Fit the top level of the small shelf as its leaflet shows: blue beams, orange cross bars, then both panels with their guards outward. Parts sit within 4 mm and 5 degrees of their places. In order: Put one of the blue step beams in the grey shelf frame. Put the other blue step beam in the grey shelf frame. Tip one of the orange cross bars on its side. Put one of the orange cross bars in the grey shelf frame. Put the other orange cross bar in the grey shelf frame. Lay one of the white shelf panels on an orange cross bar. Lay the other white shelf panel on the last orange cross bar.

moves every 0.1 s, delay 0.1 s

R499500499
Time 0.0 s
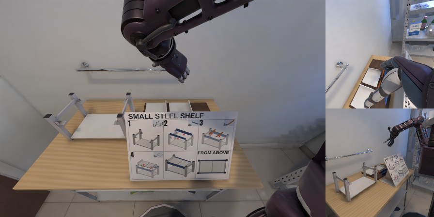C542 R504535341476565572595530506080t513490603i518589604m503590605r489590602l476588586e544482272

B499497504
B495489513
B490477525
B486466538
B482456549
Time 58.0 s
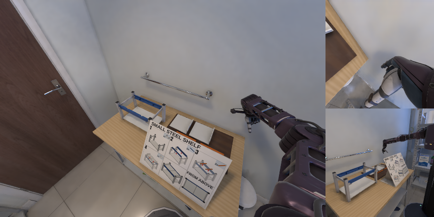C542 R626627351521584450562528573061t513489603i513589604m505537563r491534556l482532550e593567291

B477469487
B484478491
B491488495
hold
hold
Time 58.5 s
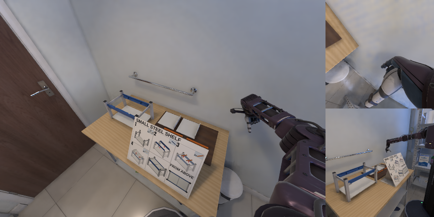C542 R626626350521584450562528573061t513489603i513589604m505537563r491534556l482532550e596567289

hold
hold
hold
hold
hold
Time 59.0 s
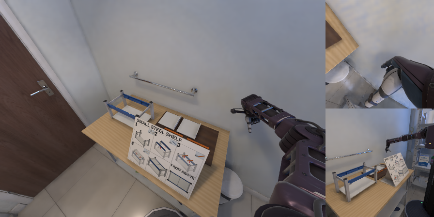C542 R627626350521584450562528573061t513489603i513589604m505537563r491534556l482532550e597567289

hold
R499501499
R499508499e499509501
R499517499e499517501
R499524499e499524501
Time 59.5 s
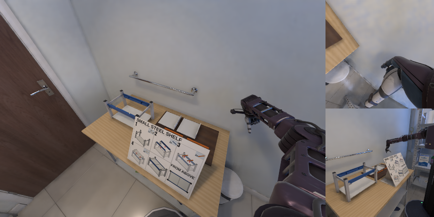C542 R627627350521584450562528573061t513489603i513589604m505537563r491534556l482532550e597567289

R499525499e499524501
R499521499e499522501
R499518499e500519501
R499515499e501519500
R499509499e501515500
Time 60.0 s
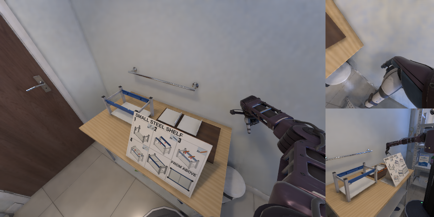C542 R627627350521584450562528573061t513489603i513589604m505537563r491534556l482532550e597567289

Re501506498
hold
hold
hold
hold
R493492507501489499500t500514501i500492501
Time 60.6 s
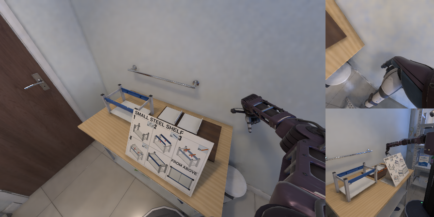C542 R627626350521584450562528573061t513489603i513589604m505537563r491534556l482532550e597566289

R487484515502479499500t500517501i500489501
R483479519502473498500t500514501i500487501
R482480518502472499500t500512500i500487500
R481483516503471499500t500514500i500487500
R481484514503472499500t500513500i500489500
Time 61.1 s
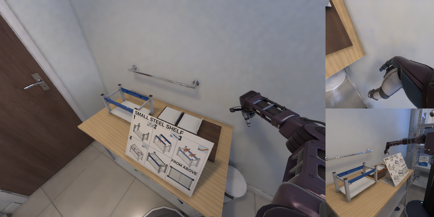C542 R621619358539584463532525592031t513509605i513571605m505537563r491534556l482532550e600563286

R479485512503472499500t500503500i500494500
R478487511503472500500t501508498i501489498m500500499r500500499l501501499
R476489509503471501500t500502500i500495500r501500500l501500500
R475491507503472501500t500503500r500500501
R473493505503472501500t501512497i502488497m500500499r500500499l500500499
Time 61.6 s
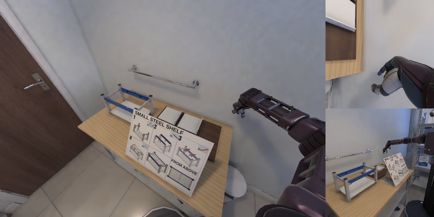C542 R610612365551585493480519596014t513520604i513558605m505537562r492534556l483533550e604561281

R471495503503472501500t499500500i500499500m500500501r499500500l500501500
R470498501503472501500t499497501i499503501
R469501499502472501500r500500501l500500501
R470504497502472502500
R471506495502472502500
